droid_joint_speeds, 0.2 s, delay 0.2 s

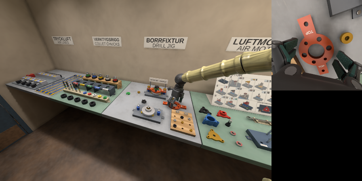R joints 137 37 21 98 -52 -57 -6, 763 -368 21, 0 0 -100, 54 -84 0, 112. Torso joints 503. Base. Head -2 31. Camera 140 -5 536, 86 -4 -51, -4 -100 0

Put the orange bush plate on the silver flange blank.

[-0.03, -0.01, -0.02, 0.02, -0.02, 0.06, 0.01, 0.00, 0.000, 0.000, 0.000, 0.00, 0.00, 0.00]
